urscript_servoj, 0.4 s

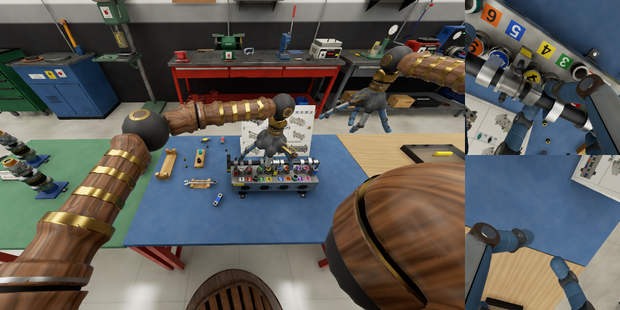R joints 93 107 -95 83 107 -87 31, 501 -795 258, 0 0 -100, 74 -67 0, 39, tips 0 -29 179, 145 0 158, 0 29 178, -140 0 163. L joints -18 94 -93 78 93 -91 63, 508 -343 160, 2 4 -100, -85 53 1, 15, tips 0 17 177, 115 1 177, -2 -18 178, -116 -1 177. Torso joints 272. Base. Head -20 45. Camera 113 -35 699, 66 -24 -71, -35 -94 0
servoj([1.6273, 1.8611, -1.6556, 1.4571, 1.8651, -1.5180, 0.5431]) # right
rq_move(204) # right
set_thumb([0.000, -0.029, 0.179]) # right
set_index([0.145, 0.000, 0.158]) # right
set_middle([0.000, 0.029, 0.178]) # right
set_ring([-0.140, 0.000, 0.163]) # right
servoj([-0.3078, 1.6329, -1.6154, 1.3538, 1.6229, -1.5801, 1.1058]) # left
rq_move(235) # left
set_thumb([0.000, 0.017, 0.177]) # left
set_index([0.115, 0.001, 0.177]) # left
set_middle([-0.002, -0.018, 0.178]) # left
set_ring([-0.116, -0.001, 0.177]) # left
set_torso([0.272])
set_base([0.000, 0.000, 0.0000])
set_head([-0.3535, 0.7889])

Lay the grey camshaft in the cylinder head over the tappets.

servoj([1.6281, 1.8643, -1.6528, 1.4561, 1.8681, -1.5211, 0.5420]) # right
set_ring([-0.146, 0.000, 0.157]) # right
servoj([-0.3129, 1.6387, -1.6177, 1.3518, 1.6278, -1.5876, 1.1082]) # left
rq_move(255) # left
set_thumb([0.000, -0.012, 0.155]) # left
set_index([0.116, 0.000, 0.177]) # left
set_middle([0.000, 0.025, 0.141]) # left
set_ring([-0.115, 0.000, 0.178]) # left
set_torso([0.269])
set_base([0.000, 0.000, -0.0002])
